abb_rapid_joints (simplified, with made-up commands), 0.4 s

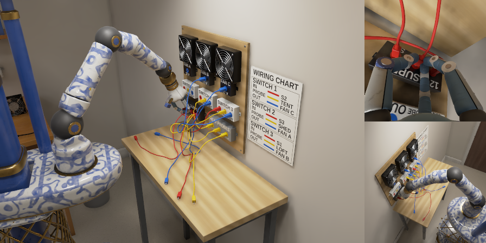R joints -29 34 3 96 -21 28 -56, 578 277 116, 40 9 -91, -24 97 -1, 5, tips 0 -21 145, 4 1 146, -6 1 147. Torso joints 508. Base. Camera 179 -1123 771, 23 87 -44, 96 -28 -4
MoveAbsJ [-29.4,34.3,2.8,96.0,-20.5,28.1,-56.1], v10, fine, tool0;
g_MoveTo 4.7;
Set_thumb [0.0,-21.5,144.8];
Set_index [3.7,0.8,145.6];
Set_middle [-5.6,1.4,146.8];
Set_torso [507.9];
Set_base [0.0,0.0,0.0];

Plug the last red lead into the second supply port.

MoveAbsJ [-28.4,36.3,3.5,92.8,-20.2,28.9,-57.3], v40, fine, tool0;
g_MoveTo 40.8;
Set_thumb [0.0,8.4,126.8];
Set_index [-33.3,-19.1,105.7];
Set_middle [33.4,-19.5,104.9];
Set_base [0.1,0.0,0.0];
